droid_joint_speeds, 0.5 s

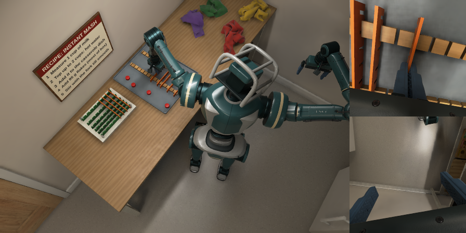R joints 7 115 17 117 124 -98 32, 313 -365 1161, 0 0 -100, 0 100 0, 110. L joints -45 136 -25 103 -23 20 132, 321 509 833, 1 0 -100, 36 93 0, 3. Torso joints 401. Base. Camera -610 72 2379, 38 14 -91, 27 -96 -3

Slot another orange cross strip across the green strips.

[0.00, 0.00, 0.00, 0.00, 0.00, 0.00, 0.00, 0.00, 0.51, 0.07, -0.28, 0.15, -0.09, 0.23, -0.12, 1.00, -0.001, 0.000, 0.000, 0.000]
